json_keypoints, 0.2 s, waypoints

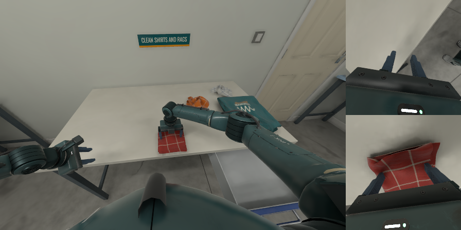R 530 -49 817, 0 0 -100, 0 -100 0, 107. L 408 328 898, 49 -19 -85, -83 -38 -40, 40. Base. Head -7 43. Camera 111 -10 1381, 73 -9 -68, -12 -99 0
{"right": {"points": [530.6, -48.3, 937.4, 530.0, 15.1, 817.2, 530.3, -112.3, 817.6]}, "left": {"points": [349.7, 349.9, 1000.7, 383.2, 316.0, 886.5, 433.6, 339.2, 910.4]}, "base": [0.0, 0.0, 0.000], "head": [-0.120, 0.749]}

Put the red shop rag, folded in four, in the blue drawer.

{"right": {"points": [527.8, -46.4, 935.4, 527.5, 15.5, 814.5, 527.8, -112.1, 816.5]}, "left": {"points": [349.8, 349.1, 1000.7, 383.3, 315.1, 886.5, 433.7, 338.5, 910.3]}, "base": [0.4, -0.1, 0.001], "head": [-0.122, 0.750]}
